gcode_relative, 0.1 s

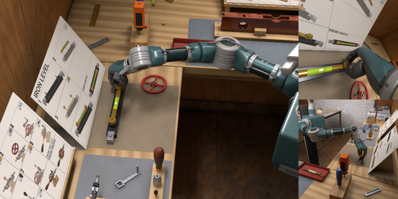R 746 -26 58, 0 0 -100, 96 -27 0, 16, tips 7 31 123, 25 62 125, 7 62 125, -10 41 59, -21 39 54. Base. Camera 29 1102 1426, 31 -60 -74, -89 -45 -1

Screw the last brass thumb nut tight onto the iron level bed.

G91 G1 X0.0 Y0.0 Z0.0 A0.0 B0.0 C0.0 S1.8
